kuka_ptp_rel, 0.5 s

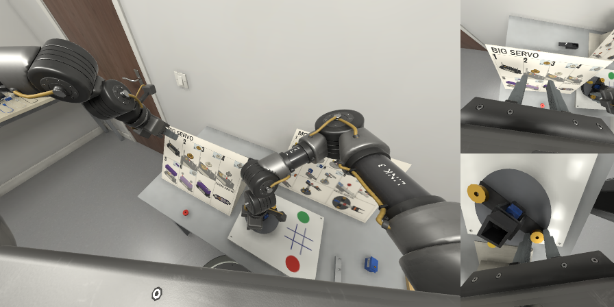R joints 82 2 -116 121 -70 -21 118, 321 -60 89, 0 1 -100, -100 1 0, 25. L joints 116 53 -106 130 -63 -7 -42, 508 256 355, 43 -25 -87, -50 -87 0, 40. Torso joints 834. Base. Head 5 50. Camera 126 7 726, 64 6 -77, 9 -100 0

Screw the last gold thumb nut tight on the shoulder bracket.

R: PTP_REL {A1 -1.17, A2 0.54, A3 1.46, A4 0.18, A5 -1.77, A6 -0.57, A7 31.87}
R: GRIP(39.7)
L: PTP_REL {A1 0.04, A2 0.10, A3 0.01, A4 0.11, A5 -0.01, A6 -0.01, A7 0.02}
